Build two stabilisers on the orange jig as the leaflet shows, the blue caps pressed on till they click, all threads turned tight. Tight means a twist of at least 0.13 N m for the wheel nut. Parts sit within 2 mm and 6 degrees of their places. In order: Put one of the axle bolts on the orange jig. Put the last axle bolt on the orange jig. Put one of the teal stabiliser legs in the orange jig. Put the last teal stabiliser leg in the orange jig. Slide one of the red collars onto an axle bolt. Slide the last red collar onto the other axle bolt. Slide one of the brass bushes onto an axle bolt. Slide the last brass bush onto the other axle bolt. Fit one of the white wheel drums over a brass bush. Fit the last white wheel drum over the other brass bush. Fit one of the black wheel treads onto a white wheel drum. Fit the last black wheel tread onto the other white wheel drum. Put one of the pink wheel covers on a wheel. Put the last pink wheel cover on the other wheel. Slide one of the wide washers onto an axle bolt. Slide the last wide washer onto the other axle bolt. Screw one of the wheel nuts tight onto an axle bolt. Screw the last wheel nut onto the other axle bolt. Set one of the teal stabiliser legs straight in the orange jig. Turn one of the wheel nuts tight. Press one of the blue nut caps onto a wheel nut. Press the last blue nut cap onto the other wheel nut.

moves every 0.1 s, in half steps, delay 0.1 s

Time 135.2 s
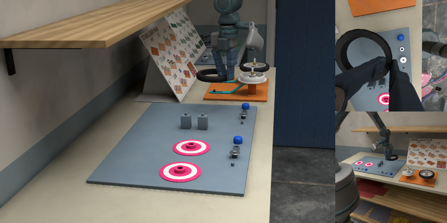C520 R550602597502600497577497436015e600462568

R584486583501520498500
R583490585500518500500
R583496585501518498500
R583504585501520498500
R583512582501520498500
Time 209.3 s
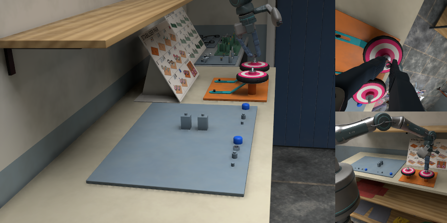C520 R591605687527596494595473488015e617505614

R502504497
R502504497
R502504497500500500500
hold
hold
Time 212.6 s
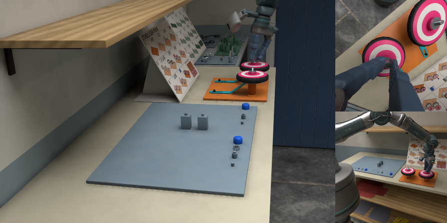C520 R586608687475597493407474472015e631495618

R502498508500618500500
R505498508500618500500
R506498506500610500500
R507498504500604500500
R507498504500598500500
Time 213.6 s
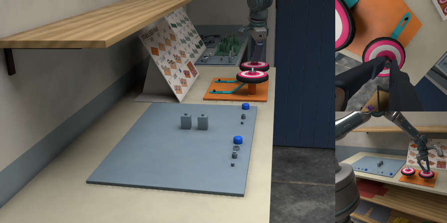C520 R588609691500597524499476597015e624485610

R507498497501552498500
R504498498498526499500
hold
hold
R501498498500500500510
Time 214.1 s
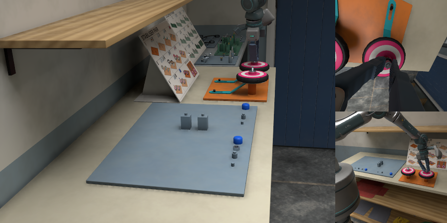C520 R589609690509597523529476592015e621487609

R501498498500500500509
hold
hold
hold
R503494499500482500500
R499494502500452500500
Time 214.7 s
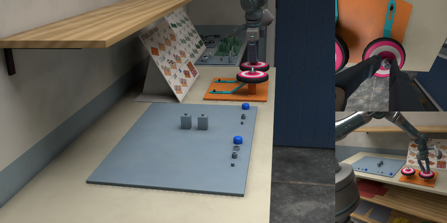C520 R589609690509597523529476592024e620488609

R497494501500426500500
R496494500502410501500
R494496498501404503500
R493496496499402502500
R493498493500402500500
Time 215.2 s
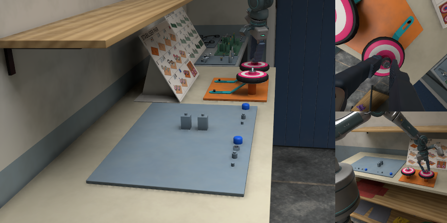C520 R587608691494597523471476593024e625484610

R494496491502398501500
R495496490502396501500
R498498489499392502500
R497498486499384502500
R500498486499376502500
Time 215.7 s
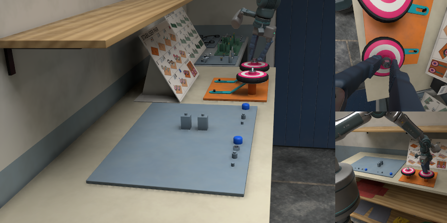C520 R585608689478597510410476537024e630486613

R503496485500372500500
R505498484500372500500
R510498485500372500500
R511498486499372502500
R512496489499372502500
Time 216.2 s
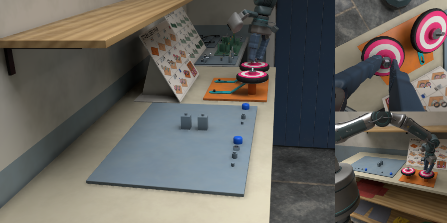C520 R586608686480597484426475438024e630499618

R515496491500374500500
R516498494500374500500
R517498496498372499500
R516498498498372499500
R515496503499372497500
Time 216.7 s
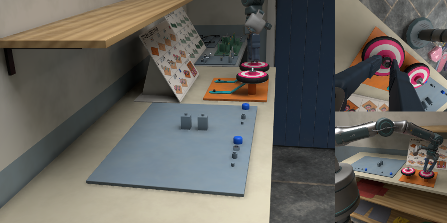C520 R588608685501597474512474404024e624514620

R514496504501374498500
R510496507500374500500
R509496508500380500500
R505496510500390500500
R502496508500416500500
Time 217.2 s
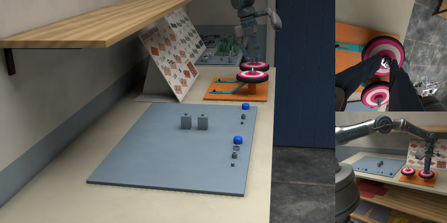C520 R591608687524597491594474477024e618508615

R498496503502442501476
R498498499502470501500
R501496498
hold
hold
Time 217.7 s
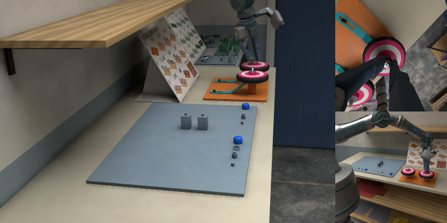C520 R591608688525597503594475521016e617501613

hold
R502496497500506500500
R502496494500530500500
R501496491500560500500
R500496488500592500500
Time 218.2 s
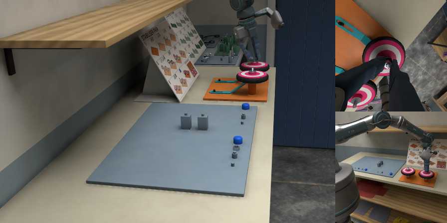C520 R591608688526597501596474514015e617502613

R499496487502614501500
R498496489502626501500
R495496490502628501500
R494496491502628501500
R493498493502626501500
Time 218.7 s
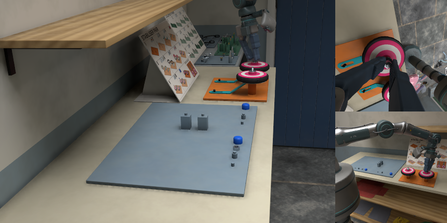C520 R590608686515596478558473423015e620516618

R493498496501626503500
R492498497501628503500
R493498500502628501500
R492498502502628501500
R492498505500628500500
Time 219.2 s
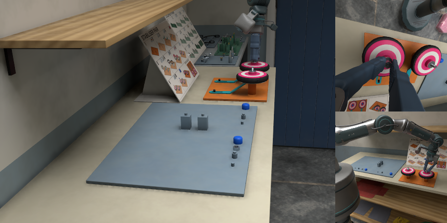C520 R587608686488596477457474413015e627509620

R496498507500628500500
R497498508500626500500
R500498507500626500500
R502498508500624500500
R505498508500622500500
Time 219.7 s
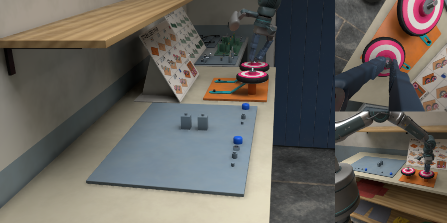C520 R586609688474597500403474500015e631492616

R506498506500614500500
R506498506498604499500
R507498504498598499500
R508496503498596499500
R509496501500596500500
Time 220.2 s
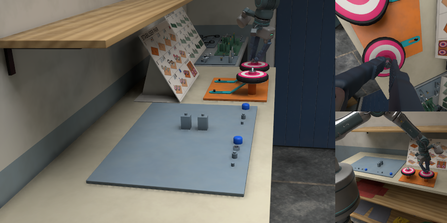C520 R587609690485597520443475578015e628484611

R509496501499596497500
R510496499499600497500
R510498499498590499500
R508496498500570500500
R507496497498544499500
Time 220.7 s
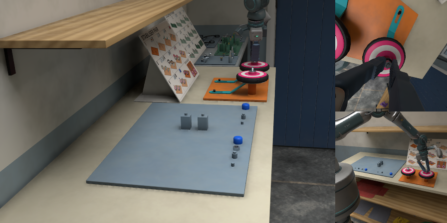C520 R589609690505597524517476596015e622485609

hold
hold
R502496497500500500500
hold
hold
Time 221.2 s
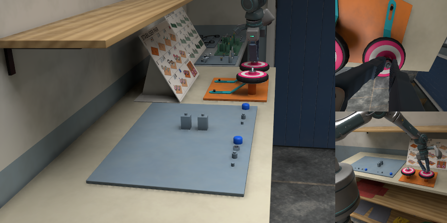C520 R589609690508597523529476592015e621487609

R502496497500500500510
R502496497500500500509
hold
hold
R503498499500494500500
R501498503500470500500
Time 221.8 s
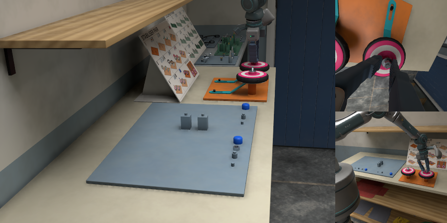C520 R589609690509597523529475592024e621487609

R498498503500442500500
R494496501499418502500
R494496498499408502500
R492496497502402501500
R493498496502402501500
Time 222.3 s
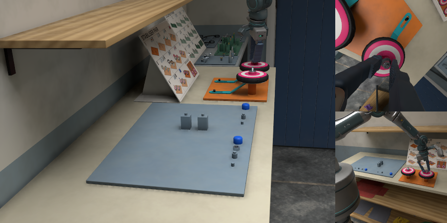C520 R588609691498597524489476596024e624485610

R494498494500402500500
R494496491500398500500
R496496488500394500500
R497496486499388502500
R500498486499382502500
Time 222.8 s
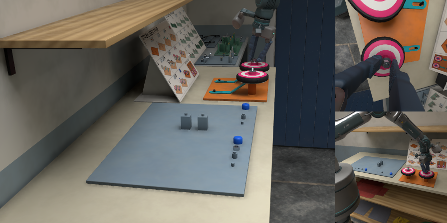C520 R586609689479597512415476547024e629486613

R501500484499376502500
R504498483501372503500
R507496485499370502500
R511496486500372500500
R512498489500372500500
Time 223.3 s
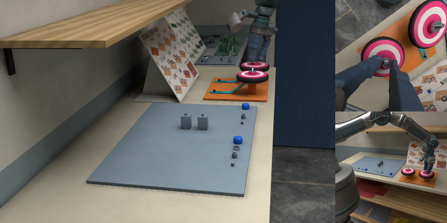C520 R585609686478597487419474448024e630497618

R514498490500372500500
R515498491498372499500
R516496494498374499500
R517496496498374499500
R516496501500372500500
